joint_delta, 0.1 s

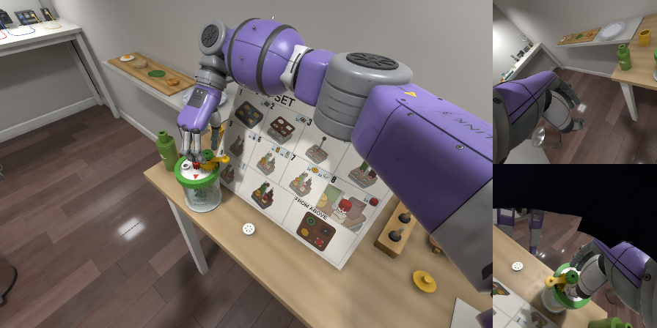R joints 97 9 -85 45 123 -98 -96, 485 -6 1075, -7 0 -100, -71 70 5, 36, tips 15 21 124, 24 72 125, 7 72 125, -10 40 66. L joints 123 89 -100 130 71 -73 48, 392 333 1153, 0 0 -100, -100 -8 0, 28, tips 15 -25 124, 24 -68 125, 6 -68 125, -10 -41 66. Torso joints 521. Base. Head -12 46. Camera 105 -16 1418, 68 -14 -72, -21 -98 0

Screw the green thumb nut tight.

R500495499492498499497499t500500500i500500500r500500500 L500500500500500500500501t500500500i501500500m500500500r500500500 B500500500
